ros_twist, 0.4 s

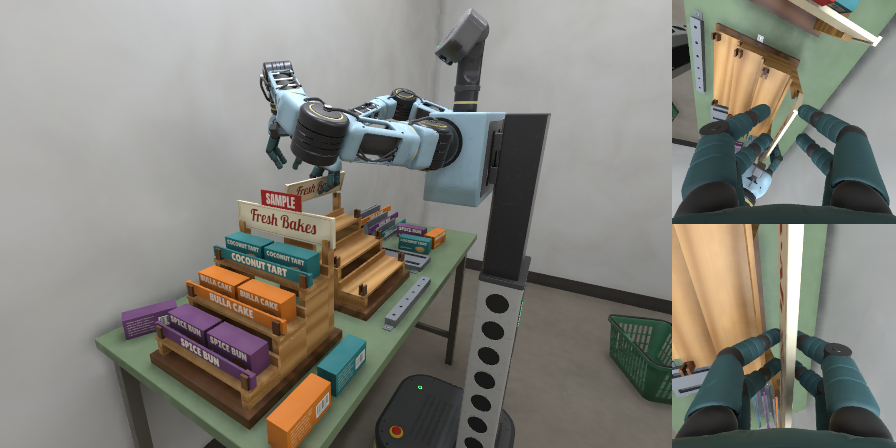R 487 67 289, 34 -1 -94, 94 0 34, 0, tips 19 -9 131, 19 7 131, -19 7 131, -19 -9 130. L 444 280 408, 9 -22 -97, 93 38 0, 28, tips 19 22 131, 19 -22 131, -19 -22 131, -19 22 131. Base. Camera -180 998 532, 52 -80 -31, -84 -55 0

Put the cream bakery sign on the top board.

right_twist: {linear: {x: 0.002, y: 0.000, z: -0.012}, angular: {x: -0.01, y: -0.22, z: 0.02}}
right_gripper: {position: 0.000}
right_thumb: {thumb_x: 0.000, thumb_y: 0.000, thumb_z: 0.000}
right_index: {index_x: 0.000, index_y: 0.000, index_z: 0.000}
right_middle: {middle_x: -0.001, middle_y: 0.003, middle_z: 0.002}
right_ring: {ring_x: -0.003, ring_y: -0.003, ring_z: 0.003}
left_twist: {linear: {x: 0.000, y: 0.000, z: 0.000}, angular: {x: 0.00, y: 0.00, z: 0.00}}
left_gripper: {position: 0.027}
left_thumb: {thumb_x: 0.000, thumb_y: 0.000, thumb_z: 0.000}
left_index: {index_x: 0.000, index_y: 0.000, index_z: 0.000}
left_middle: {middle_x: 0.000, middle_y: 0.000, middle_z: 0.000}
left_ring: {ring_x: 0.000, ring_y: 0.000, ring_z: 0.000}
cmd_vel: {linear: {x: 0.000, y: 0.000}, angular: {z: 0.000}}
